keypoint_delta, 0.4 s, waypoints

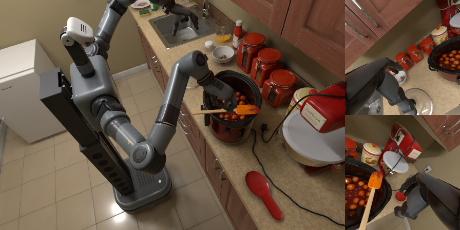R 111 666 571, 0 100 0, 89 0 -45, 41, tips 17 18 124, 26 76 125, 6 76 125, -13 40 67. L -12 569 986, 0 100 0, -93 0 -36, 96, tips 17 13 122, 29 -106 123, 6 -107 125, -13 -40 67. Camera 1904, -10 77 63, 99 13 0

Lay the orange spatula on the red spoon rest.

R518523525520500515480500487t500501500i500497500m500497500r500500500 L501500501499501499499501499t500500500r500501500
